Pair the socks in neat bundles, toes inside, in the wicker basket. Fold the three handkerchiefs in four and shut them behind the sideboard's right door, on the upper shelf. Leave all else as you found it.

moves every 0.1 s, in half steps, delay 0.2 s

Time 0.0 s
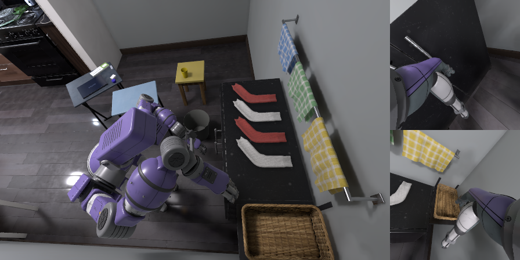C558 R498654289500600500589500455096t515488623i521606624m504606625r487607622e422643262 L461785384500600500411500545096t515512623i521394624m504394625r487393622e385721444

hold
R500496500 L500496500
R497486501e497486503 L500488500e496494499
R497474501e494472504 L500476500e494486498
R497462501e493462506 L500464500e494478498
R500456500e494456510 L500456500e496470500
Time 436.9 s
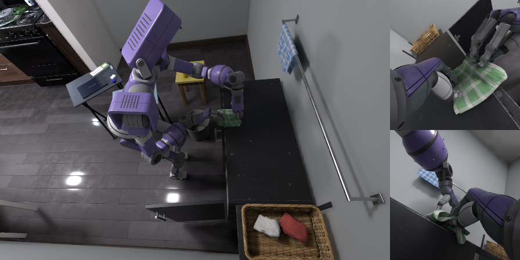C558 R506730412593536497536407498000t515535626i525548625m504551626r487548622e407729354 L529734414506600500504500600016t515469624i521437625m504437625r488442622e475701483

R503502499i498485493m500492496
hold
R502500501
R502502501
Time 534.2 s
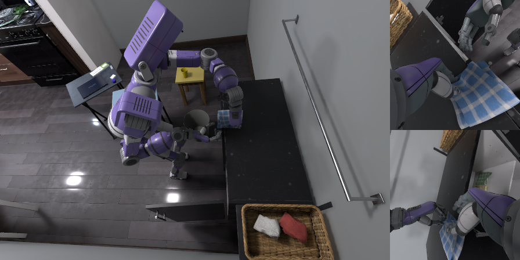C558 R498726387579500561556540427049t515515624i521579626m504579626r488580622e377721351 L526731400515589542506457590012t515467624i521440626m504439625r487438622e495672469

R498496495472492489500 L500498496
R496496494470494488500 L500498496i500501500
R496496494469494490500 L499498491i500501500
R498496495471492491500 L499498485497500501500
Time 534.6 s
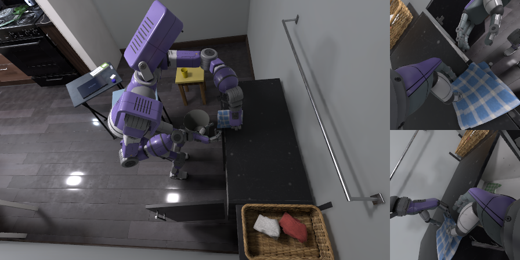C558 R497726386576507564562519424050t515514624i521579626m504580626r488580622e376721349 L526730399515589542506457590028t515475624i521431625m504432625r487431622e495671468

R498496495472492489500 L500498483
R498496495472494489500 L500500483497500501500
R498496495472494489500 L499500485496500499500
R497496497470494488500e497496490 L498498482
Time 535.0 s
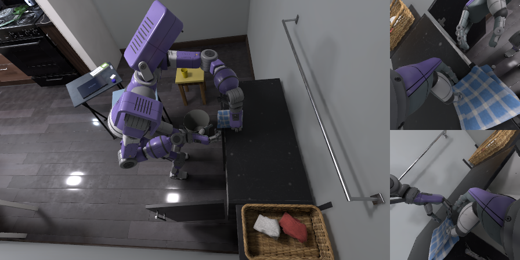C558 R497725385574516566567497426050t515514624i521579626m504580626r488580622e375720347 L526730396515590541506458591028t515475624i521432625m504432625r487431622e495672466

R496500500470496488500 L498498482497500501500
R493504506472498489500e487500529 L500498483497500501500
R495506509470500488500e487500538 L500498483
R494506510470500488500e491500529 L500496483496500499500
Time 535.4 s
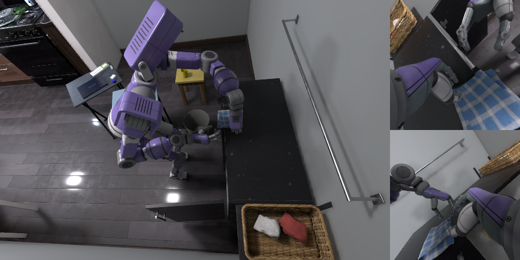C558 R496726385573523564568475431050t515514624i521579626m504580626r488580622e373719349 L526730392515591539506460591028t515475624i521432625m504432625r487431622e495672463

R495508509471500491500e500500496 L502492490494500500500
R495508509471500491500e509500465 L503488497491500501500
R496504509470498488500e515498456 L505484498491500501500
R494504510471498487500e515498461 L505484498491500501500
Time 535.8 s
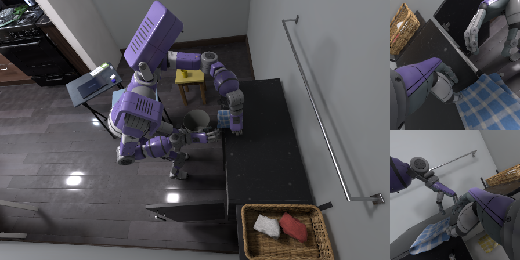C558 R494728387576531558565455439050t515514624i521579626m504580626r488580622e373719349 L526728390515593535506464593028t515475624i521432625m504432625r487431622e496672463

R494506510471498487500 L506484496491500501500
R494506510470500488500e517500466 L507484498491500501500
R495506509470500488500e520500465 L507484509493500502500
R495508509470500488500e515500473 L508488523493500502500
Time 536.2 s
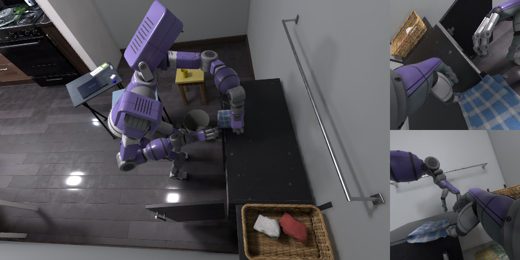C558 R493729389579535551560436451050t515514624i521579626m504580626r488580622e377719341 L528724389514595528506470595028t515475624i521432625m504432625r487431622e495671465

R494508510472500489500 L509488527493500502500
R492508514474502490500 L511488528491500501500
R492508514476504491500 L511490528491500501500
R492508514476506491500 L509490527493500502500
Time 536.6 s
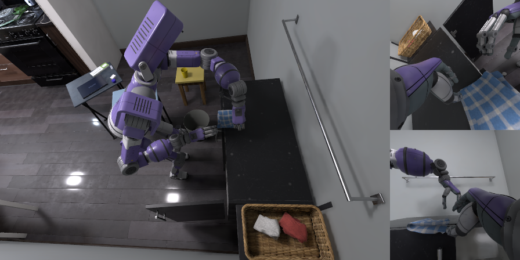C558 R491731391583538541552421468050t515514624i521579626m504580626r488580622e379719338 L530721394514597522507477597028t515475624i521432625m504432625r487431622e495672472

R492508514474506490500 L509488527494500500500
R492508514474504490500 L511488528494500500500
R492508514474504490500 L511488526493500502500
R492508514476504491500 L510490525493500502500
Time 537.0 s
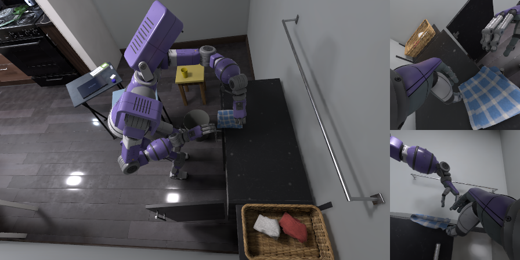C558 R490732394587538532546413480050t515514624i521579626m504580626r488580622e379720340 L532719400514597518507481598028t515475624i521432625m504432625r487431622e493672478

R494508515476504491500e499504514 L509490527493500502500
R494508515474504490500 L511488528491500501500
R492508514474504490500 L511488528491500501500
R493508512476504491500 L510490525494500500500
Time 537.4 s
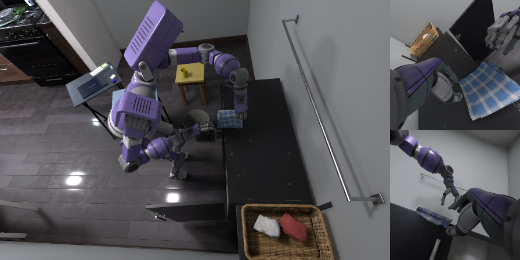C558 R489734396591536521538408496050t515514624i521579626m504580626r488580622e379721342 L533717405513598512507487599028t515475624i521432625m504432625r487431622e492672484

R495506507487502495500 L505494515
hold
R500500500500500500500
hold
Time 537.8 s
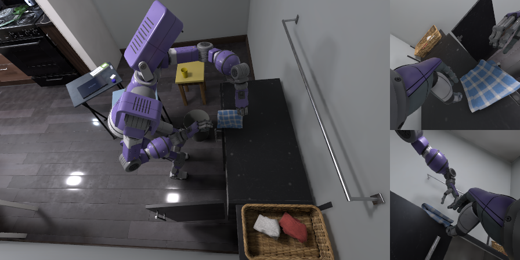C558 R488735398593534516534406506050t515514624i521579626m504580626r488580622e380721343 L535715409513599509507490599028t515475624i521432625m504432625r487431622e491673487

hold
Re513502484
Re530502460
R500500500e543502450
Re547500450
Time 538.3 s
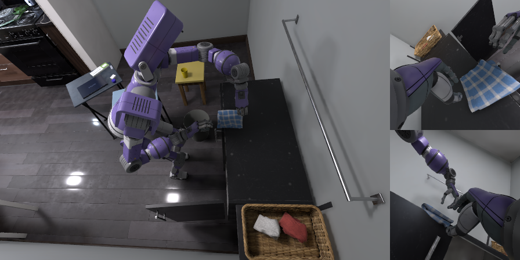C558 R488735398593534516533406505050t515514624i521579626m504580626r488580622e383721339 L535715409513599509507490599028t515475624i521432625m504432625r487431622e491673487

Re553500452
R502500501e553500458 L500502500499500502500
R505502508499504502500e531506491 L494512500497498503500
R509502516499508502500 L489524502494498504500
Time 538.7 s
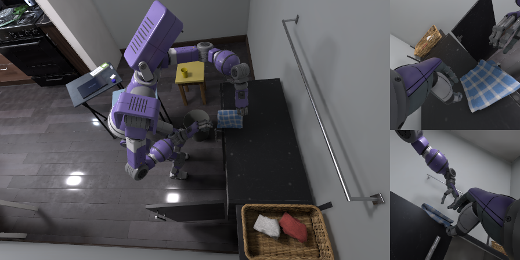C558 R488735398593534516534406505050t515514624i521579626m504580626r488580622e394721329 L535715409513599509507490599028t515475624i521432625m504432625r487431622e491673487

R512502520500508500500 L485530505494498504500
R514502520500508500500 L485530505494498504500
R514504520499508502500 L488530504494498504500
R512502520499510502500 L487530501494498504500
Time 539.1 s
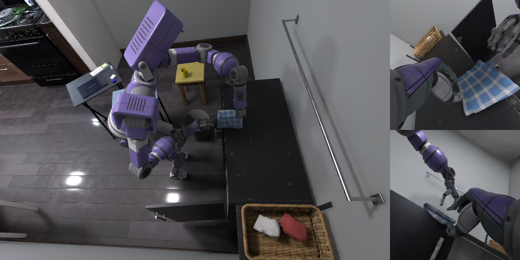C558 R490736401593535510535406504050t515514624i521579626m504580626r488580622e395725335 L532721409510599505506495600028t515475624i521432625m504432625r487431622e488677490

R512502518500510500500 L486530503494498504500
R512504518500508500500 L486530503494498504500
R514504520500508500500 L492524503495498502500
R514502520499508502500 L496518500
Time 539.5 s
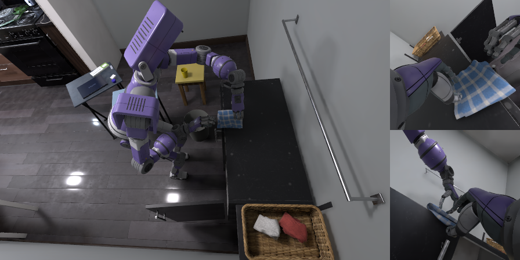C558 R493736405594535504535406501050t515514624i521579626m504580626r488580622e396728343 L529728409507600500504499600028t515475624i521432625m504432625r487431622e486681492

R512502520499508502500 L498514499
R512504518502508501500 L498514499
R511504511500506500500 L500514500
R509504504 L498514499
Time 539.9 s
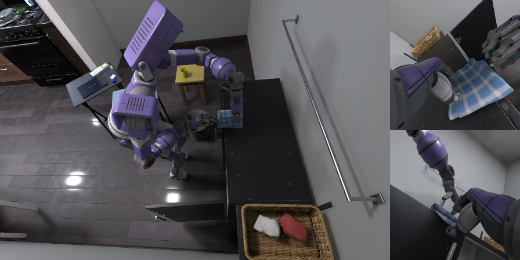C558 R495737409593536498536407499050t515514624i521579626m504580626r488580622e397730351 L528731409507600499504500600028t515475624i521432625m504432625r487431622e485683492

R509504499 L496508499
R510504497 L496502500
R509504499 L495500502
R509506499 L493500502
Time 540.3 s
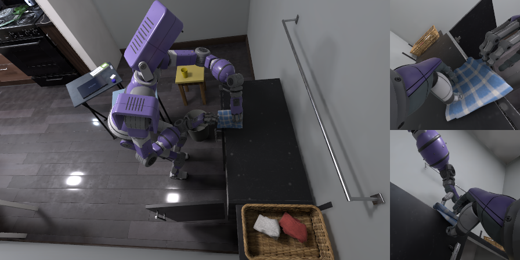C558 R498738410593536496536407499050t515514624i521579626m504580626r488580622e398730353 L527733409507600499504500600028t515475624i521432625m504432625r487431622e484684493

R511506500 L494500500
R511504500 L494500500
hold
hold
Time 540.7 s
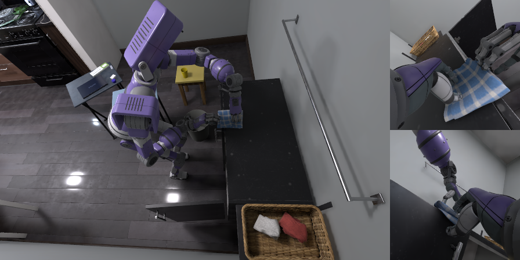C558 R500739410593536496536407499050t515514624i521579626m504580626r488580622e400731353 L526733409507600499504501600028t515475624i521432625m504432625r487431622e484684493

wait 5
R500498500 L500502500
R502494501
R502492501 L500504500
R504492500 L500504500
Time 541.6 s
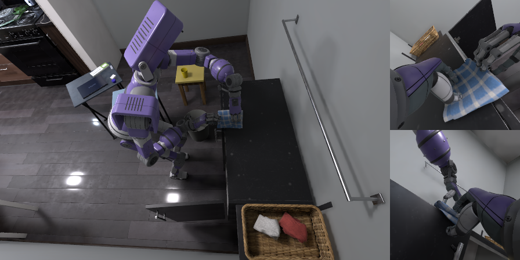C558 R500738410593536497536407499050t515514624i521579626m504580626r488580622e400731353 L526733409507600499504500600028t515475624i521432625m504432625r487431622e484684493

R507496498 L497502501
R511498500 L496502500
R513500501 L496502500
R511500498 L494502500
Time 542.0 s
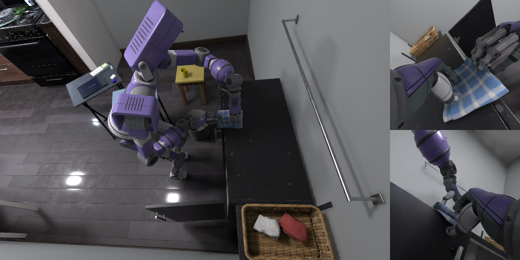C558 R501737410593536497536407499050t515514624i521579626m504580626r488580622e401731354 L525734409507600499504501600028t515475624i521432625m504432625r487431622e484685494

R511498498 L493502502
R513498499 L494502500
R513500501 L496502500
R511500500 L496502500
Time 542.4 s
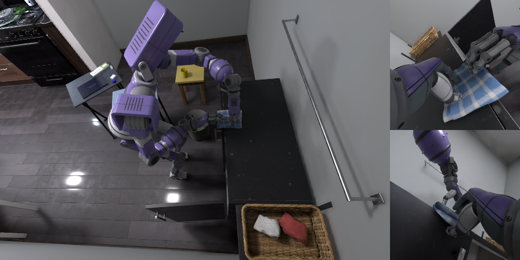C558 R504737410593536496536407499050t515514624i521579626m504580626r488580622e403731354 L524734409507600499504501600028t515475624i521432625m504432625r487431622e483685494

R507500498
hold
R500500500
hold
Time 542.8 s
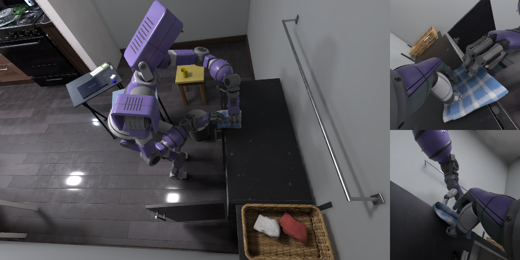C558 R506737410593536497536407499050t515514624i521579626m504580626r488580622e404732354 L524734409507600499504501600028t515475624i521432625m504432625r487431622e483685495

hold
R500496500 Li501499500
R502492501
R503490499
R503490499 Lt500498500i500501500r500504500
R502490501 Lt500493499i499504500m500501500r500505500
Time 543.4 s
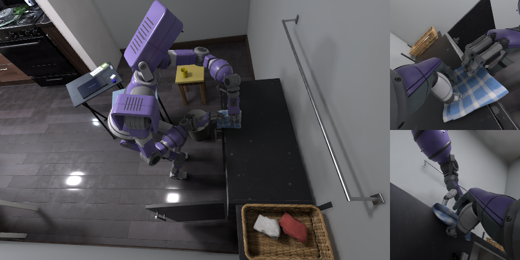C558 R506736410593536497536407499050t515514624i521579626m504580626r488580622e403732354 L524734409507600499504501600028t515475624i521432625m504432625r487431622e483685495

R500490500 Lt501489498i499506499m500503500
R500488500 Lr500503500
R500488500 Lt500497500m500503500r500503500
R500488500 Lt500501501i500501500r500503500
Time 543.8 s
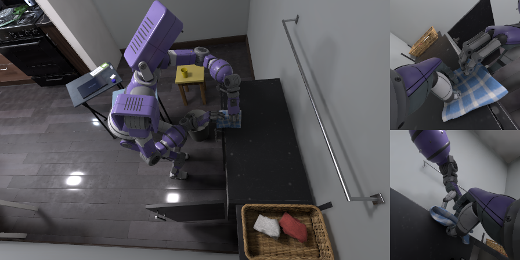C558 R506733410593536497536407499050t515514624i521579626m504580626r488580622e403732355 L524734409507600499504501600014t516465622i520437624m504435625r487437622e483685495

R500488500 Lt499503501r500503500
R500488500
R500490500 Lt500502501r500502500
R500494500 Lt500502501i500499501
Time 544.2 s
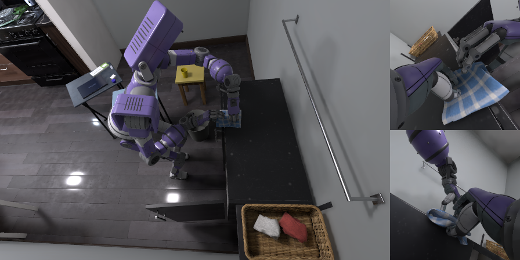C558 R506730410593536497536407499050t515514624i521579626m504580626r488580622e402731355 L524734409507600499504501600015t515467623i520437624m504436625r487440622e483685495

hold
Lm500501500r500501500
Li501500500
Rt500503500i500497500m500497500r500497500
Rt500506500i500495500m500495500r500495500 Lr500501500
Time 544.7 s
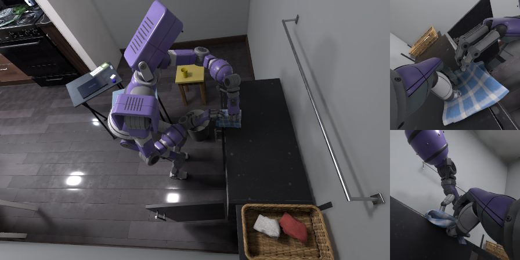C558 R506730410593536497536407499050t515514624i521579626m504580626r488580622e402731355 L524734409507600499504501600016t515469624i521438625m504437625r487442622e483685495

R502500501i500494500m500495500r500495500
Rt500504500i500494500m500495500r500494500
Rt500504500i500493500m500495500r500494500
Ri500493500m500494500r500494500
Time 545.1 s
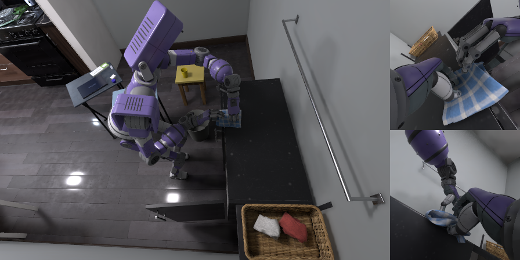C558 R506730410593536497536407499040t515519624i521573626m504574626r488574622e402731355 L524734409507600499504501600016t515469624i521438625m504437625r487443622e483685495

Rt500505500i500493500m500494500r500494500
Rt500506500i500493500m500494500r500494500
Ri500493500m500494500r500494500
Rt500507500i500493500m500494500r500494500
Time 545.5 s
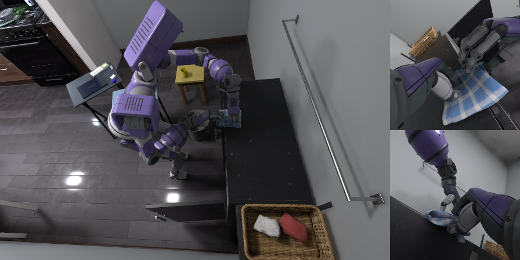C558 R506730410593536497536407499029t515520625i521563626m504565626r488565622e402731355 L524734409507600499504501600016t515469624i521438625m504437625r487443622e483685495

Rt500508499i500493499m500494499r500494500
Rt500509499i500493499m500494499r500494500
Rt500510499i500494500m500495500r500494500
Rt500507500i500495500m500496500r500494499
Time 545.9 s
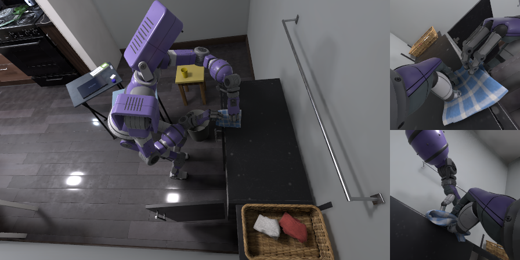C558 R506730410593536497536407499016t515525625i521555625m504559625r488558622e402731355 L524734409507600499504500600016t515469624i521438625m504437625r487443622e483685495

Rt500505500i500494499m500496500r500494499
Rt500506500i500495498m500495500r500494500
Rt500506500m500495500r500495500
Rt500507499m500495500r500496500
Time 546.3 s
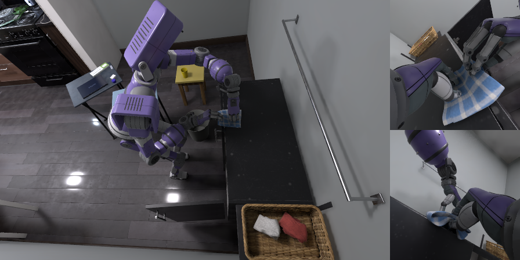C558 R506730410593536497536407499004t515532625i521549625m504553625r487551622e402731355 L524734409507600499504501600016t515469624i521438625m504437625r487443622e483685495

Rt500509499m500495500
Rt500508498i500499500m500499499
Rt501516495i499494498m500497498
Rt502524491i498488495m501494496
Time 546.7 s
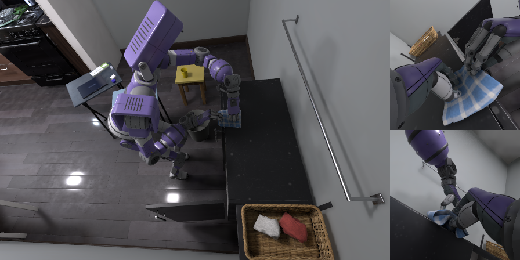C558 R506730410593536497536407499001t515534626i521551625m504550626r487547622e402731355 L524734409507600499504501600016t515469624i521438625m504437625r487443622e483685495

Rt502526490i498486494m501492496
hold
R501502498
R503502499
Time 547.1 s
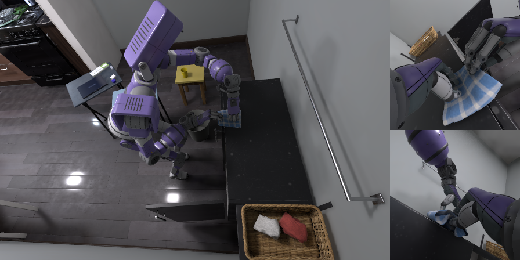C558 R506730410593536497536407499000t514535625i518551625m504550625r487547622e402731355 L524734409507600499504501600016t515469624i521438625m504437625r487443622e483685495

hold
R502502501
hold
R502500501
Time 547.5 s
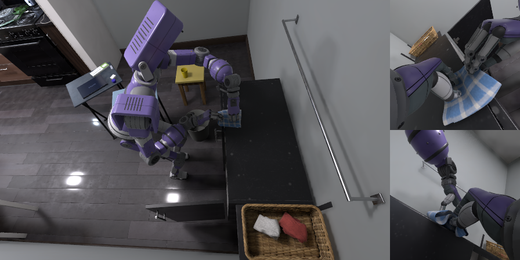C558 R507730409593536496536407499000t514535625i517551625m504550625r487547622e403732355 L524734409507600499504501600016t515469624i521438625m504437625r487443622e483685495

R502500501
R503502499
hold
R502502501
R502502501
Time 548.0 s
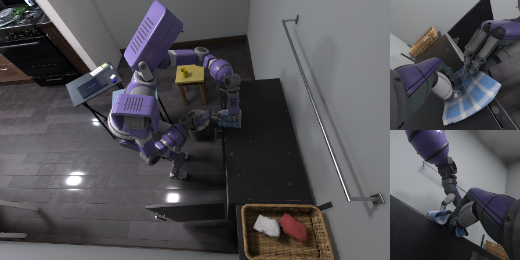C558 R507731409593536497536407499000t514535625i517551625m504550625r487547622e403732355 L524734409507600499504501600016t515469624i521438625m504437625r487443622e483685495

hold
R503502499
hold
R502502501
hold
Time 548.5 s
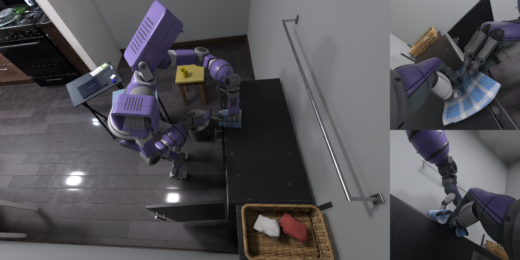C558 R508731409593536497536407499000t514535625i517551625m504550625r487547622e404732355 L524734409507600499504500600016t515469624i521438625m504437625r487443622e483685495

hold
hold
L501490503e504490501
L501480503e505484504
L503474503t500503500i500497500m500497500r500491500
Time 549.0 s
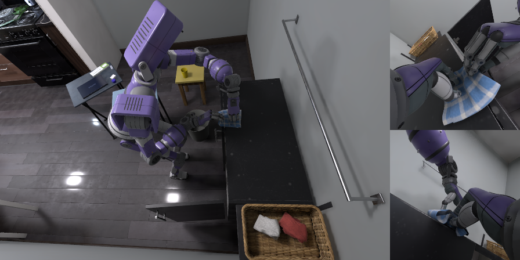C558 R508731410593536497536407499000t514535625i517551625m504550625r487547622e404732355 L524734409506600499504500600016t515469624i521438625m504437625r487443622e483684495

L503474503t500506500i500494500m500495500
L503474503r500491500
L503474503
R501490498 L505474504
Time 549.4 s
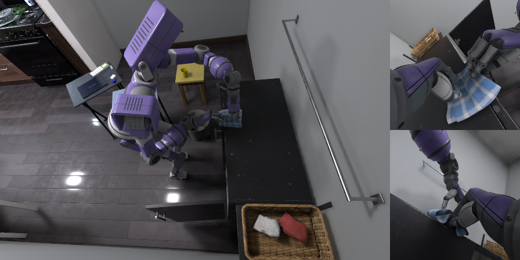C558 R508731410593536497536407499000t514535625i517551625m504550625r487547622e404732355 L524728410507600499504500600024t515473624i521433625m504433625r487435622e484681496

R501480498 L504476506
R501478498 L499480519499494497500
R501478498 L495482535498488493500
R501476498e505500491 L495484545497486492500
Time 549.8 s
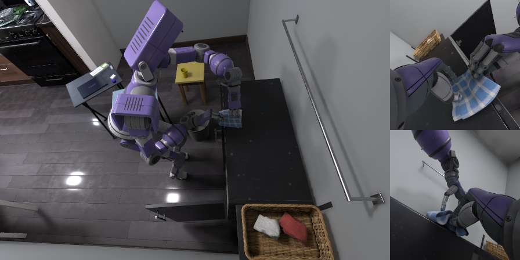C558 R508728409593536496536407499000t514535625i517551625m504550625r487547622e403732355 L525723411507600499503500600028t515475624i521432625m504432625r487431622e484679498

R501476498e511500489 L493486545497486492500
R503478499e507500494 L494488543497486492500
R503478499 L494486543497486492500
R501476498 L496486543497488490500
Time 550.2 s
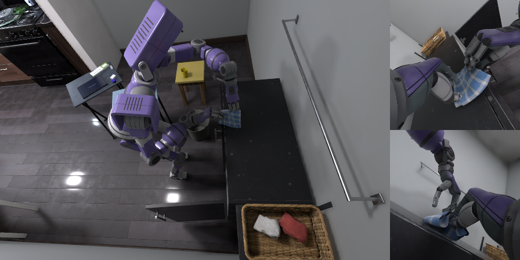C558 R508723409593536496536407499000t514535625i517551625m504550625r487547622e404732354 L523719421513599498493503600028t515475624i521432625m504432625r487431622e477677509

R500476496e505500493 L496486543497488490500
R495480490 L494488543497486492500
R494480483501500498500 L494486543497486492500
R491480479 L494486543497486492500
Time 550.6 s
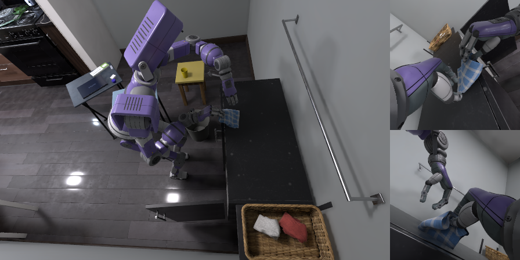C558 R508718408593536497536407499000t514535625i517551625m504550625r487547622e404731353 L522716430520598498483506598028t515475624i521432625m504432625r487431622e469675518

R489482479499500497500 L496486543498486493500
R488482480499500497500 L496486543498486493500
R490482481501500496500 L493488540497486492500
R491482479 L487496538492486493500
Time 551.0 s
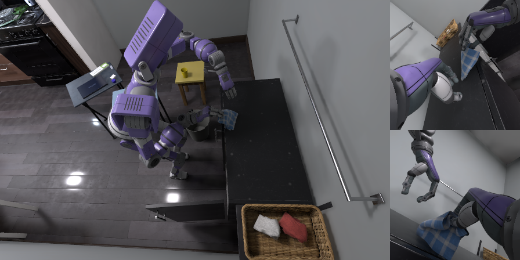C558 R506714403594535497535406499000t514535625i517551625m504550625r487547622e402730349 L521713441527596498472510595028t515475624i521432625m504432625r487431622e460672525

R491482479499500497500 L482506530490486494500
R490482481 L479510526489486496500
R490482481501500498500 L479510526488486498500
R491484484 L482508523490488498500
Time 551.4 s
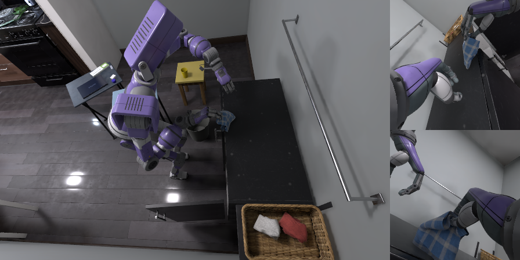C558 R504710399594533497533406499000t514535625i517551625m504550625r487547622e400729345 L518713447532595496463517592028t515475624i521432625m504432625r487431622e449670531

R493488484499502497500 L485506518491492496500e465498512
R494490487499502497500 L486506514493492497500e464518510
R495492490 L491506512494494500500e470524506
L497502507498496499500
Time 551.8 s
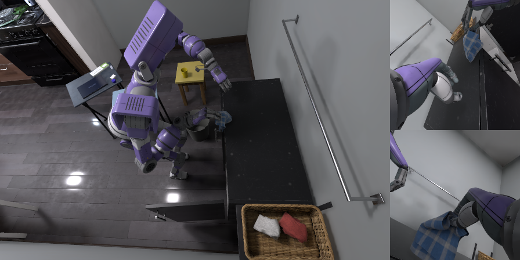C558 R503707396595532496532405499000t514535625i517551625m504550625r487547622e399728342 L514714451535593491457524587028t515475624i521432625m504432625r487431622e441670535

hold
L500500500500500500500
hold
hold
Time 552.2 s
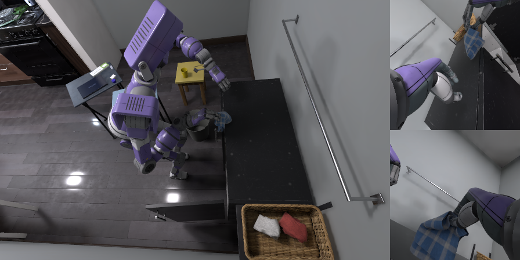C558 R502706395595531496531405499000t514535625i517551625m504550625r487547622e398728342 L514715453535593490455526585028t515475624i521432625m504432625r487431622e439671535

hold
hold
hold
hold
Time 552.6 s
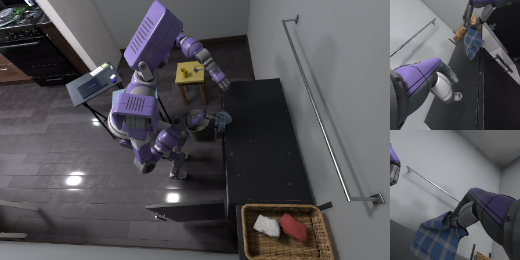C558 R502706395595531496531405499000t514535625i517551625m504550625r487547622e398728342 L514715453535593490455526585028t515475624i521432625m504432625r487431622e439671535

hold
hold
hold
hold
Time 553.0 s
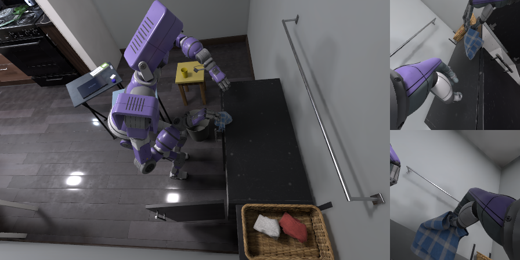C558 R502706395595531496531405499000t514535625i517551625m504550625r487547622e398728342 L514715453535593490455526585028t515475624i521432625m504432625r487431622e439671535

hold
hold
hold
hold
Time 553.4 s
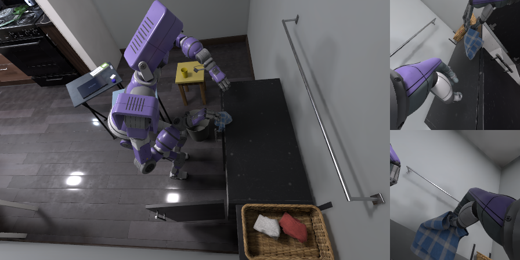C558 R502706395595531496531405499000t514535625i517551625m504550625r487547622e398728342 L514715453535593490455526585028t515475624i521432625m504432625r487431622e439671535

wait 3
R496502488 L493504506496496499500e483516500
R492502476 L487506512493492497500e463530503
R490502470 L485506518492490499500e454532503
R490504466 L483506521490488498500e448530501
